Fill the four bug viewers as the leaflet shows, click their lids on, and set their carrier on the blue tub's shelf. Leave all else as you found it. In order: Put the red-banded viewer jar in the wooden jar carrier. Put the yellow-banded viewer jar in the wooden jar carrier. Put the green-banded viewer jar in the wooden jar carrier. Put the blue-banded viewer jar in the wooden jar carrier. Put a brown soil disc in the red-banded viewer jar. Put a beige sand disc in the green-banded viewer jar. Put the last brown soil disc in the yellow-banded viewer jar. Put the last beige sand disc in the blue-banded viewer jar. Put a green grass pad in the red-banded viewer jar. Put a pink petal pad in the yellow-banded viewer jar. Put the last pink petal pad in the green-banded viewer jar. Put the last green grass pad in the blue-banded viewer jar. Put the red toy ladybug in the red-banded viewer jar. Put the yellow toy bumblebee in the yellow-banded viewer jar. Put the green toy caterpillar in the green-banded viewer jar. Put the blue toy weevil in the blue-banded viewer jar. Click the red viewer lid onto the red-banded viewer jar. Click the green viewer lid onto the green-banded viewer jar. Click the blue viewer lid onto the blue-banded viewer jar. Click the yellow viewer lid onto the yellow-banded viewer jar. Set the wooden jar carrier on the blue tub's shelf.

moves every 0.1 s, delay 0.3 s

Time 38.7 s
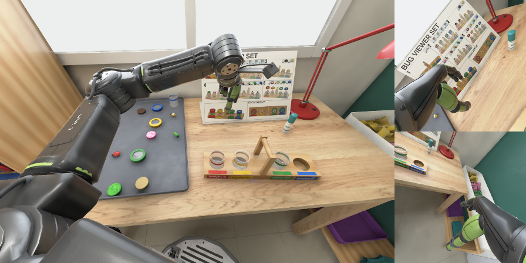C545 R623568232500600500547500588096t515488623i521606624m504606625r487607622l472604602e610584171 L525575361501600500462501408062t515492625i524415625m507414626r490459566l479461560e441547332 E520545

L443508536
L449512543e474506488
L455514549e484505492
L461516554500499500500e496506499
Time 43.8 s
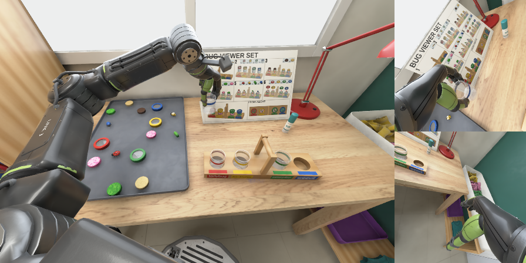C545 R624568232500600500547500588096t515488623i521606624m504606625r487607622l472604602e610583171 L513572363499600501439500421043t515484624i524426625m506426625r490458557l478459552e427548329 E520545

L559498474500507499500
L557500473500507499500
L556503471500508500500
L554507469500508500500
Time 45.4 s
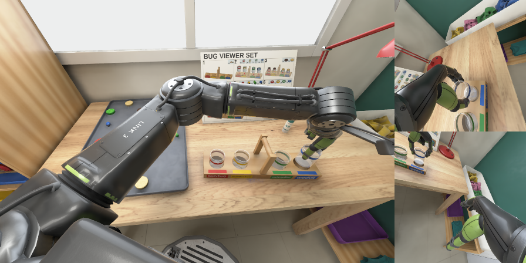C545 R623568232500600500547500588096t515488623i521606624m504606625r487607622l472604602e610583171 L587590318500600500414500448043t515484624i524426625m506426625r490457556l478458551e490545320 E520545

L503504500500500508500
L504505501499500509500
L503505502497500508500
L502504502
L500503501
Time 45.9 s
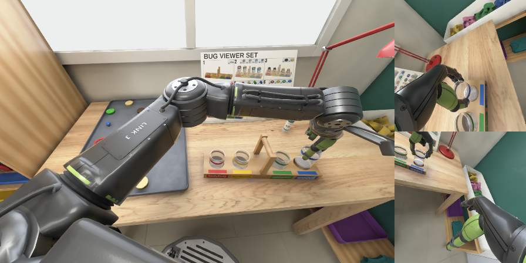C545 R623568232500600500547500588096t515488623i521606624m504606625r487607622l472604602e610583171 L588591318494600500415495448043t515484624i524426625m506426625r490457556l478458551e493545318 E520545

L500502501501500499500
L500501501502500497500
L498502500503500495500
L495503499504500493500
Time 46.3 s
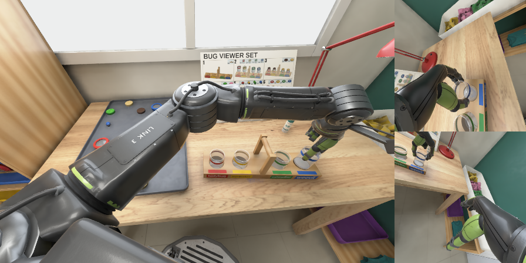C545 R623568232500600500547500588096t515488623i521606624m504606625r487607622l472604602e610583172 L589593318487599497415487449043t515484624i524426625m506426625r490457556l478458551e497545315 E520545

L495505498504500493500
L496507498503500495500
L497508499
L498507499500501499500
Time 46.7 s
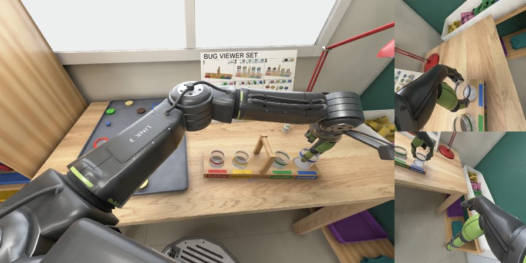C545 R623568232500600500547500588096t515488623i521606624m504606625r487607622l472604602e610583172 L588594318494600502415495448043t515484624i524427625m506426625r490457556l478458551e494546318 E520545

L499504500
hold
hold
hold
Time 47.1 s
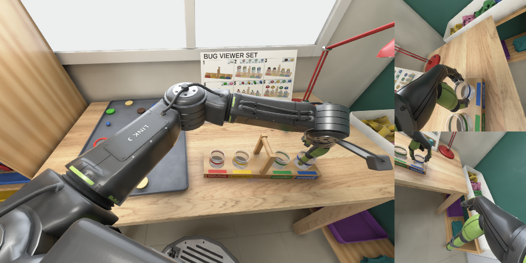C545 R623568232500600500547500588096t515488623i521606624m504606625r487607622l472604602e610583172 L588598317498600504414501449043t515484624i524427625m506426625r490457556l478458551e491548320 E520545

Lt500491499i500504499m500505499
Lt501500500i500500501m500501500
Lt500502500i500498500m500498500
L499498501t500504500i500496500m500496500
L499490501t500509500i500489499m500489500r500501502l500501501
L498480502500499500500t500508500r501503503l501502505e501486498
L492474510500497500500t500503500m500494500r500502506l500501504
L483473521500495500500r500501504l501502504
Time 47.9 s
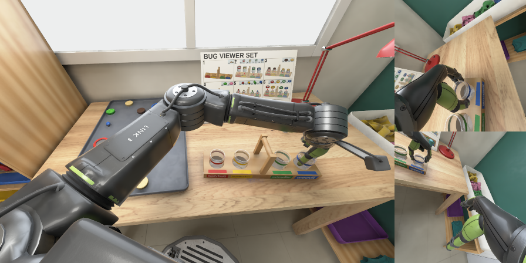C545 R623568232500600500547500588096t515488623i521606624m504606625r487607622l472604602e610583172 L588598317498600504414501449048t515487624i524424626m506423625r490457556l478458551e491548320 E520545

L472475535500493500500l500501504
L463478544500491500500t500499500r500500502l501501504
L456481548499489499500r500500502l500500502e462491516
L452484546499488499500r500500502l501500502e459491514
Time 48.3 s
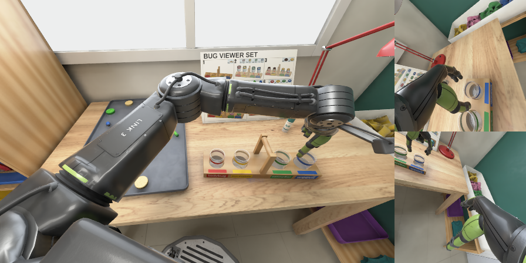C545 R623568232500600500547500588096t515488623i521606624m504606625r487607622l472604602e610583172 L584588322498600504416501445063t515493624i524414625m506414626r490460561l478460555e488542321 E520545

L447489541499488500500r500500502e457494512
L442493536499487500500r500500502e453497510
L439495531499487500500r500500502
L437499527499488500500
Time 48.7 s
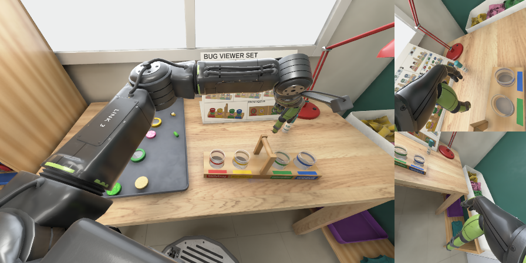C545 R623568232500600500547500588096t515488623i521606624m504606625r487607622l472604602e610583171 L566580341499600503426501433063t515492624i524414625m506414626r490460564l478461559e471539328 E520545

L437502523499488500500
L435505520499488500500e447503497
L434506519499488500500e447504493
L434507518499488500500e448506489
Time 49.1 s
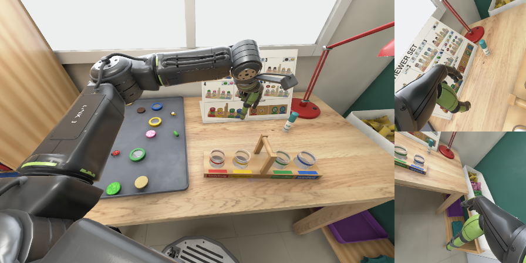C545 R623567232500600500547500588096t515488623i521606624m504606625r487607622l472604602e610583172 L540577355499600502440501420063t515492624i524414625m506414626r490460566l479461560e449538331 E520545

L435509518499488500500e451508486
L435510520500488500500e454508483
L436512521500488500500e458508481
L436513521499488500500
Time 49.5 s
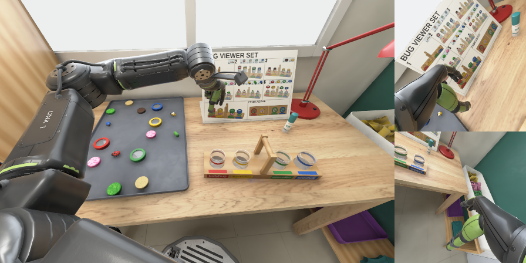C545 R623568232500600500547500588096t515488623i521606624m504606625r487607622l472604602e610583171 L515580363499600501454500411063t515492624i524414625m506414626r490460566l479461560e425541328 E520545

L437513523499488500500
L437514525500488500500
L438514525500488500500
L439515526500488500500
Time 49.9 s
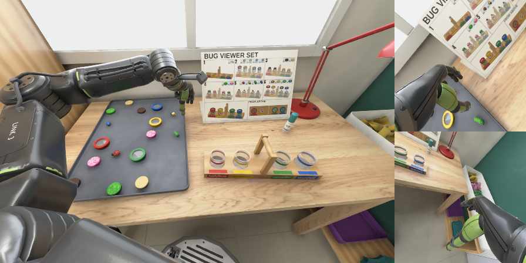C545 R624568232500600500547500588096t515488623i521606624m504606625r487607622l472604602e610583171 L484585372500600500473500404063t515492624i524414625m506414626r490460566l479461560e406545320 E520545

L440516527500488501500e484503485
L441515527500488501500
L446513525501489500500
L454513522501491500500
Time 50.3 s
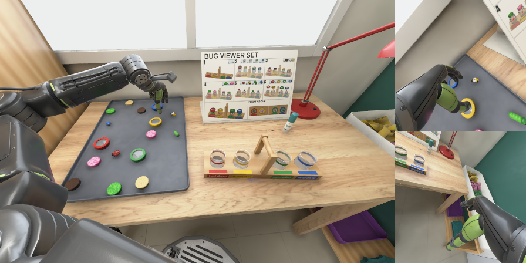C545 R624568232500600500547500588096t515488623i521606624m504606625r487607622l472604602e610583171 L457592383501600500491500400063t515492624i524414625m506414626r490460566l479461560e394550311 E520545

L467509516500494501500
L480505510500496501500
L491502505
hold
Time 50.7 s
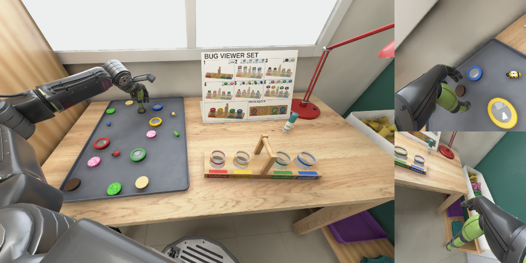C545 R624568232500600500547500588096t515488623i521606624m504606625r487607622l472604602e610583171 L433599394500600500508500400063t515492624i524414625m506414626r490460566l479461560e391552307 E520545

hold
hold
hold
hold
L502500501
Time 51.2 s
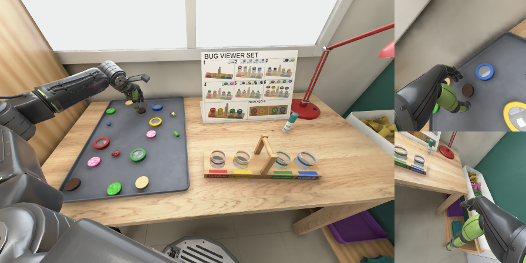C545 R624568232500600500547500588096t515488623i521606624m504606625r487607622l472604602e610583171 L428600397500600500511500401063t515492624i524414625m506414626r490460566l479461560e390552307 E520545

hold
hold
hold
L499508502500500499500t500498500i500502500m500501500
L498517504t500492500i500505500m500504499r500500499l500500499
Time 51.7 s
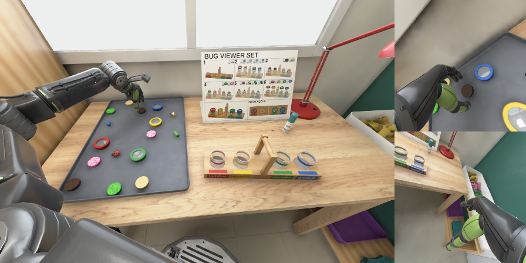C545 R624568232500600500547500588096t515488623i521606624m504606625r487607622l472604602e610583171 L428600397500600500511500401063t515492624i524414625m506414626r490460566l479461560e391552307 E520545

L499520503t500498500i500502500m500501499r500500499l500500499
L500517502t500492499i500505500m500504499r500500499l500500499
L500510500t500499500i500502500m501503500r500500501l500500501
L500503500t500494500i500503500r500499500l501500500
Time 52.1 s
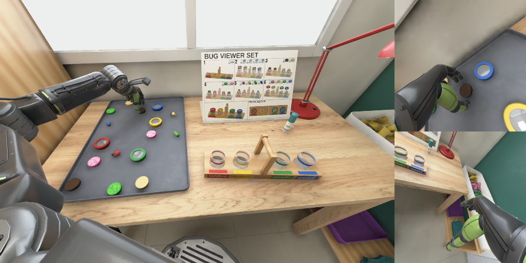C545 R624568232500600500547500588096t515488623i521606624m504606625r487607622l472604602e610583171 L428605398500600500511500401056t515488624i524417625m506417625r490460566l479461559e391553307 E520545

Lt500502501i500500501m500501501r500500501l500500501
Lt500503500
Lt500496500i500505500m500505500
L500500500m500505500
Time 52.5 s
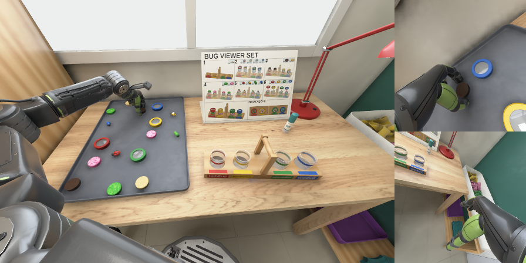C545 R624568232500600500547500588096t515488623i521606624m504606625r487607622l472604602e610583171 L428608398501600500511500401049t515484624i524420625m507420625r490460566l479461559e391555308 E520545

Li500506500m500505500
Lt500495500i500505500m500505500
Lt500496500i500505500m500505500
L500500501t500495500i500506500m500505500
Lt500495500i500506500m500505500
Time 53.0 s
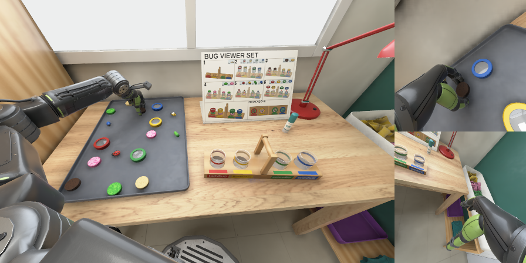C545 R624568232500600500547500588096t515488623i521606624m504606625r487607622l472604602e610583171 L428608398500600500511500401042t515482625i524425626m506424625r490460566l478461560e391555307 E520545

Lt500499500i500501500m500505500
L500498501t500496499i500502499m500501499l500500499
L502491499t500491498i499504499m500502499r500500498l501500498
L506481496501501500500t501487498i499506499m500503499r500500497l501500497
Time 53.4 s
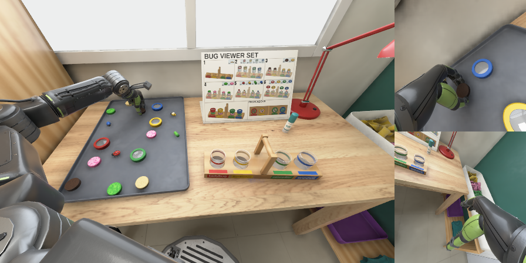C545 R624568232500600500547500588096t515488623i521606624m504606625r487607622l472604602e610583171 L427608398501600500511500401035t515481625i524431626m506430625r490460566l478461560e391555307 E520545

L516474486501505500500m500504499r500500497
L527471476500508500500t501489498i499507498m500506498r500500497l501500497e495490493
L537476467499511500500t501489498i499508498r500500497
L544483461499514500500t501488498r500500497l501500498
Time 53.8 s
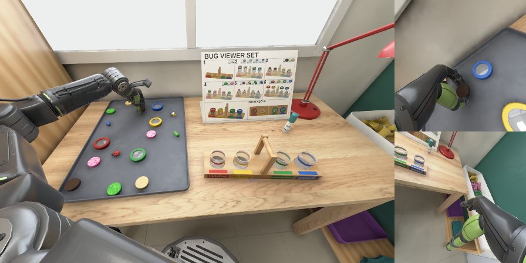C545 R624568231500600500547500588096t515488623i521606624m504606625r487607622l472604602e610583171 L429604397501600500511500401034t515479624i524431626m506430625r490460564l479461558e391554307 E520545

L547487459499514500500r500500497l500500498
L548488459500514500500l500500498
L548490459500515500500r500499497l500500498
L548490458499515500500e508494508
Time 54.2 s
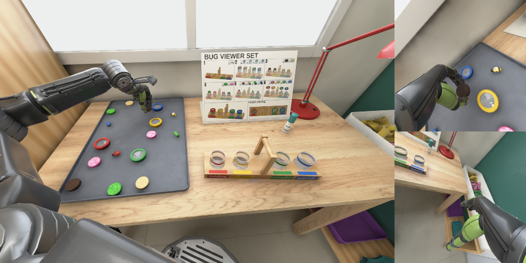C545 R624568232500600500547500588096t515488623i521606624m504606625r487607622l472604602e610583171 L444595383500600500494500400033t515479625i524432625m506431625r490460561l479461555e388551304 E520545

L548491458499515500500e511490511
L548491458499515500500r499499499l500499499
L548491458499514500500
L548491458499514500500
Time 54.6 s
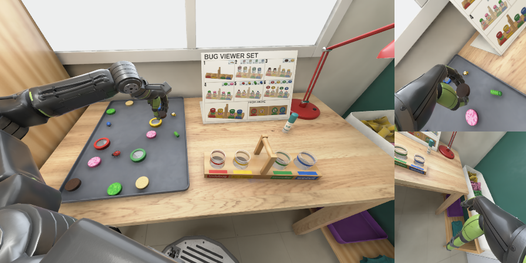C545 R624568232500600500547500588096t515488623i521606624m504606625r487607622l472604602e610583171 L464589365500600501473501404033t515479625i524432625m506431625r491460558l479461553e390550306 E520545

L547492458499515500500r500499499l500499499
L548492458499515500500
L548493458499514500500e538488524
L546495459500514499500e541487521
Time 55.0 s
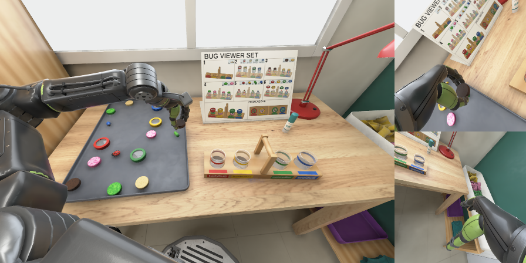C545 R624568232500600500547500588096t515488623i521606624m504606625r487607622l472604602e610583171 L485585346499600501453500412033t515479625i524432625m506431625r490459557l479460552e398546314 E520545

L539503465500513500500e539492517
L532510472499510500500e534499514
L519514483499506499500e522504508
L507513493
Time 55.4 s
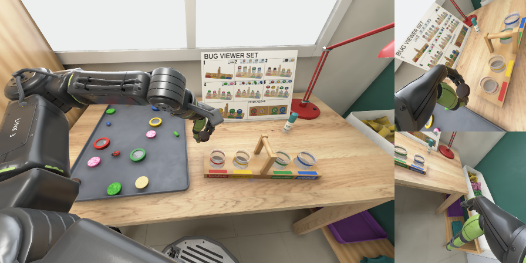C545 R624568232500600500547500588096t515488623i521606624m504606625r487607622l472604602e610583171 L506583328499600501435500424033t515479625i524432625m506431625r490458556l478459551e414541324 E520545

L501509499
hold
hold
hold
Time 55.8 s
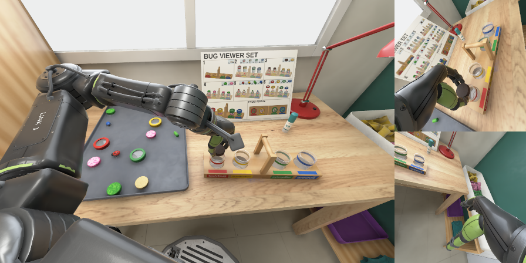C545 R623568232500600500547500588096t515488623i521606624m504606625r487607622l472604602e610583171 L515588319500600500427500431033t515479625i524432625m506431625r490458556l478459551e424542328 E520545

hold
hold
L498499501
hold
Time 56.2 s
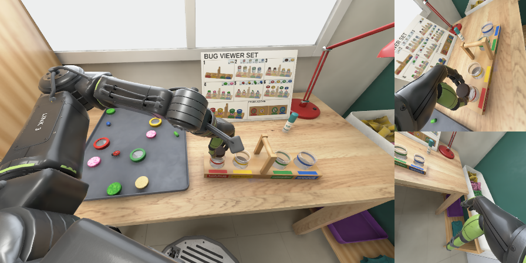C545 R623568232500600500547500588096t515488623i521606624m504606625r487607622l472604602e610583171 L515589319500600500427500431033t515479625i524432625m506431625r490458556l478459551e424542328 E520545

L498500501
L499500501
hold
hold
L500503500
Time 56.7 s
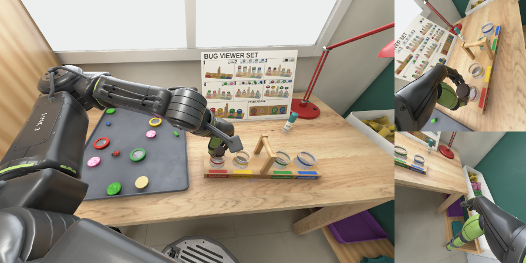C545 R623568232500600500547500588096t515488623i521606624m504606625r487607622l472604602e610583171 L515588319500600500427500431033t515479625i524432625m506431625r490458556l478459551e424542328 E520545

L500507500t502487497r500499500l500499500
L500509500
L500507501
L499504501
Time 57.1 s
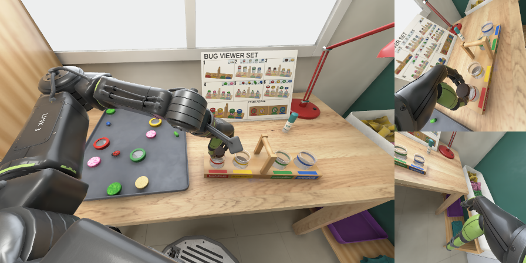C545 R623568232500600500547500588096t515488623i521606624m504606625r487607622l472604602e610583171 L515590319500600500427500431033t515479625i524432625m506431625r490458556l478459551e424543328 E520545

hold
hold
hold
L499501501500501501500t501494499i500504499m500503499
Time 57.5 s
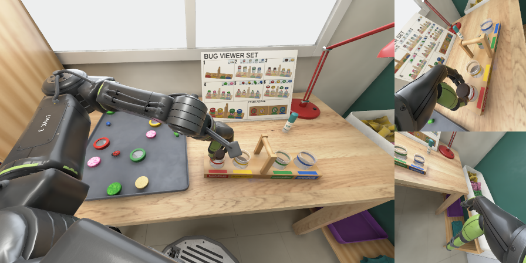C545 R623568232500600500547500588096t515488623i521606624m504606625r487607622l472604602e610583171 L515592319500600500427500431033t516479624i524432625m506431625r490457556l478458551e424545328 E520545

Lt499500500i500501500m500501500
Lt500502500i500498500m500498500
L499499501t500503500i500495500m500495500
L498491501499499500500t500508500i500487500m500489501r500501502l500501501
L495481504500497499500t500507500m500489501r500501504l501502505
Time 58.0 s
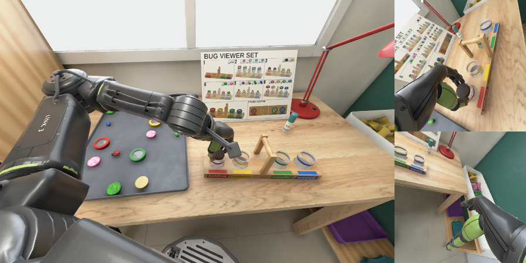C545 R623568232500600500547500588096t515488623i521606624m504606625r487607622l472604602e610583172 L515592319499600501427500432035t515481624i524431626m506431625r490457556l478458551e424544328 E520545

L485477511500491499500t500503500i499494500m500494500l500501503
L472479519500485500500r500501506l501502503
L461486528500479500500l501502503
L454494533500476500500r500501505e466499483
